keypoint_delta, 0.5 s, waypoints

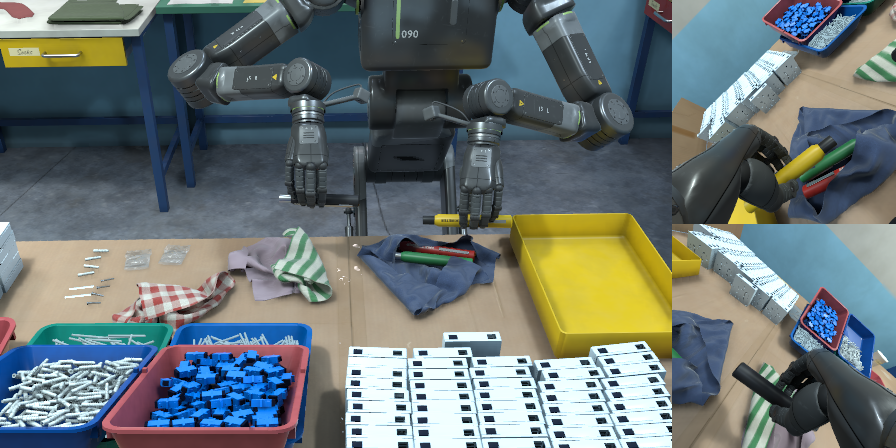R -41 667 1149, 1 100 -8, 1 -8 -100, 18, tips 16 27 125, 21 60 125, 4 60 126, -12 59 122, -28 57 109. L 239 704 1132, 0 100 0, 19 0 98, 20, tips 16 -28 124, 21 -63 125, 4 -62 125, -13 -62 122, -27 -59 110. Base. Camera 808, -1 53 85, 100 1 0

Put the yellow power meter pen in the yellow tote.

R501500500499498485499500515t500515496i499491497m500498499r500498499l500500500 L673505404492500486505500514t499486497i500507498m500503499r500503499l500500500 B500500500
